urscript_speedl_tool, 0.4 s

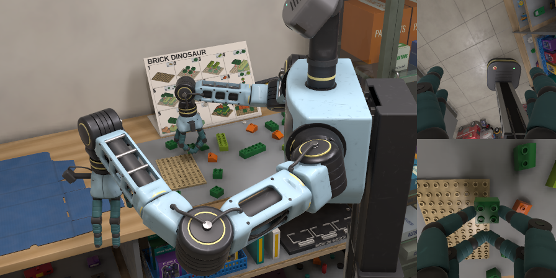R -93 943 1609, 4 100 1, 96 -4 29, 24, tips 19 -19 130, 19 21 131, -19 4 125, -19 -5 125. L -227 716 931, 0 100 0, 9 0 100, 112, tips 19 66 131, 19 -66 131, -19 -66 131, -19 66 131. Base. Camera 1012, -2 49 87, 100 4 0

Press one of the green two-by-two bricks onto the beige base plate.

speedl(in_tool([-0.008, -0.025, 0.028, -0.01, 0.01, 0.01]), a=5) # right
rq_move(233) # right
set_thumb([0.000, 0.000, 0.000]) # right
set_index([0.000, 0.000, 0.000]) # right
set_middle([0.000, 0.000, 0.000]) # right
set_ring([0.000, 0.000, 0.000]) # right
speedl(in_tool([0.000, -0.001, 0.000, 0.00, 0.00, 0.00]), a=5) # left
rq_move(0) # left
set_thumb([0.000, 0.000, 0.000]) # left
set_index([0.000, 0.000, 0.000]) # left
set_middle([0.000, 0.000, 0.000]) # left
set_ring([0.000, 0.000, 0.000]) # left
set_base([0.000, 0.000, 0.000])
